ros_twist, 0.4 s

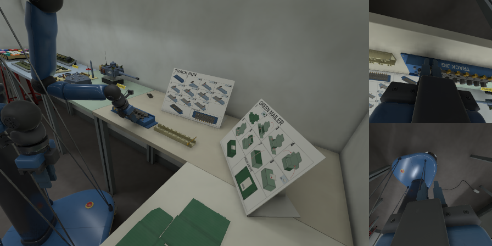R 183 -220 88, 0 0 -100, 0 -100 0, 18. L 367 270 38, 33 41 -85, -78 63 0, 8. Base. Camera 515 -646 547, 14 86 -49, 99 -10 9

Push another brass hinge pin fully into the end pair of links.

right_twist: {linear: {x: 0.000, y: 0.000, z: 0.000}, angular: {x: 0.00, y: 0.00, z: 0.00}}
right_gripper: {position: 0.018}
left_twist: {linear: {x: -0.004, y: -0.002, z: 0.000}, angular: {x: 0.00, y: -0.01, z: -0.01}}
left_gripper: {position: 0.023}
cmd_vel: {linear: {x: 0.001, y: 0.001}, angular: {z: 0.001}}
